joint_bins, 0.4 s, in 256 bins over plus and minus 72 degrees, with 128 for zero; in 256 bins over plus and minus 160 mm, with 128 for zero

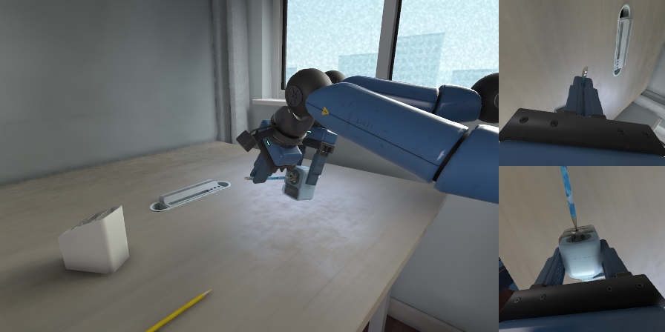R joints -23 26 75 15 -88 126, 572 53 127, 10 32 -94, 98 -21 3, 56. L joints -1 5 104 6 -72 -107, 592 186 157, 60 -11 -80, 75 -27 60, 5. Torso joints 712. Camera 195 600 355, 69 -66 -29, -70 -72 -1

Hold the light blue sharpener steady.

128 128 128 128 128 128 126 122 127 128 124 130 134 0 128
